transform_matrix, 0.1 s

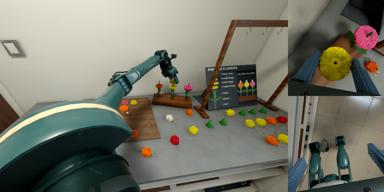R 388 -151 374, 0 0 -100, 0 -100 0, 110. L 643 511 193, 58 -10 -81, -16 -99 1, 56. Base. Head 55 32. Camera 81 73 497, 49 69 -54, 82 -58 0
right matrix: 1.000 0.000 0.000 0.388 0.000 -1.000 -0.001 -0.151 0.000 0.001 -1.000 0.374; gripper: 0.110
left matrix: 0.802 -0.156 0.576 0.643 -0.120 -0.988 -0.102 0.511 0.585 0.013 -0.811 0.193; gripper: 0.056
base: 0.000 0.000 0.000
head: 0.955 0.565

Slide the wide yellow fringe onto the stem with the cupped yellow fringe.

left matrix: 0.802 -0.156 0.577 0.646 -0.119 -0.988 -0.101 0.509 0.586 0.012 -0.810 0.173; gripper: 0.053
